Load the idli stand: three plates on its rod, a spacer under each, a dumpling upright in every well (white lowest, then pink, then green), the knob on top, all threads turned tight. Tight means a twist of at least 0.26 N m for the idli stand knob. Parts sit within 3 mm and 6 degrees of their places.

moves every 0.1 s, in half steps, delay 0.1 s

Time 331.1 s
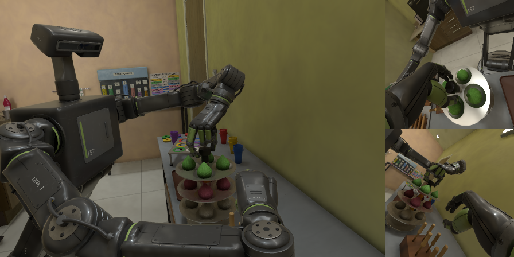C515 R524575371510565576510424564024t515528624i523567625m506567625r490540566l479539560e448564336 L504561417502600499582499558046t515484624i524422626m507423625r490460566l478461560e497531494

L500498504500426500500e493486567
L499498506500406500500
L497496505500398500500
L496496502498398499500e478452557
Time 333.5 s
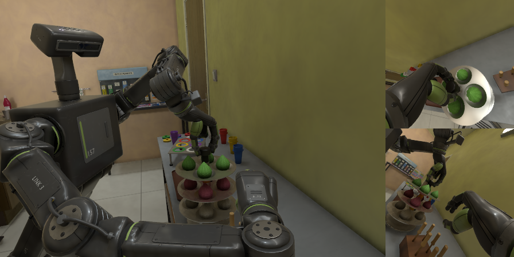C515 R524575371510565576510424564024t515528624i523567625m506567625r490540566l479539560e448564336 L505561417500600501417500443030t515477625i524432626m507432626r490460566l479461560e482496477

L498498503499568502500t503466487i497521493m499516493r500500497l501500497
L498498503500570500500t503466487i497522493m500516493r500500497l501500497
L496498502498572499500r500500497e513510562
L496498502498570499500r500500497l500500498
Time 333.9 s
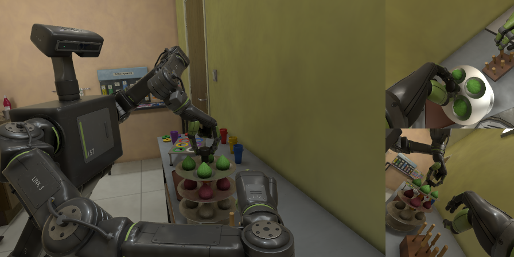C515 R524575371510565576510424564024t515528624i523567625m506567625r490540566l479539560e448564336 L505561416500600501401500487026t515474624i524433626m506433625r490460562l479461556e484496488

L496498502500570500500r500499497l500500498
L496498502500572500500
L496498502499570502500r500499497l500499498e511534561
L496498502499564502500
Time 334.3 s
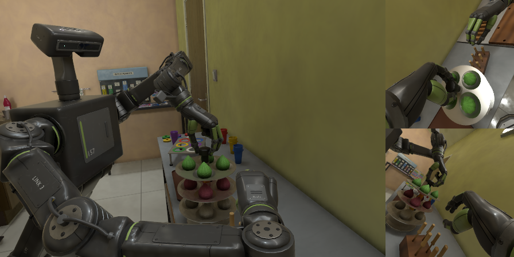C515 R524575371510565576510424564024t515528624i523567625m506567625r490540566l479539560e448564336 L505561416501600501408500538026t515474624i525433626m506433625r490460559l479461553e486501502

L496498502500538500500
L498498503498514499500r500499499l500499499
hold
Lt504470489i497519493m499514494r500499499l500499499
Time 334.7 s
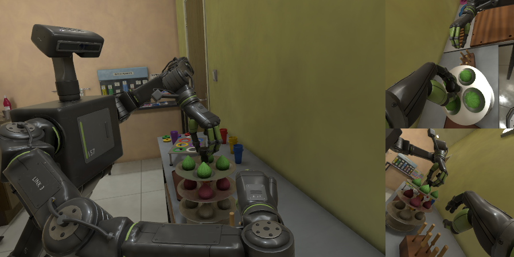C515 R524575371510565576510424564024t515528624i523567625m506567625r490540566l479539560e448564336 L505561416502600501423501564026t515474624i525433626m506433625r490459557l478460552e487505509

L496498502500506500500t503476492i497516495m499512496r500499499l500499499
L496498502502530501500
L496498502502556501500t504474491i497517494m500512495r499498499
L498498503500568500500t504470489i497519493m500514494e511540528
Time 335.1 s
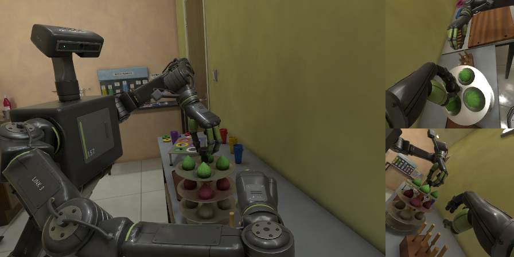C515 R524575371510565576510424564024t515528624i523567625m506567625r490540566l479539560e448564336 L505561416501600501430500571027t515475624i524433626m506433625r490458556l478458551e488507511

L498498503497570501500t504467487i497521493m500515493
L498498503499570502500t504466487m500516493
L498498503500572500500
L496498502500572500500m499516493e517544487
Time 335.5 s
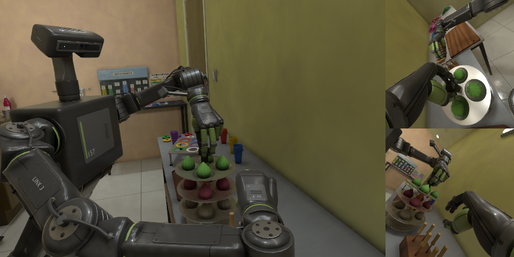C515 R524575371510565576510424564024t515528624i523567625m506567625r490540566l479539560e448564336 L505561417502600501473499596026t515474624i525433626m506433625r490457555l478458550e491516515

L496498502500570500500t504469488i496520493m499514494
L498498503500572500500t504471490i496518494m499513495
L498498503498566499500t503476492i496516495m500511496
L498498503498540499500
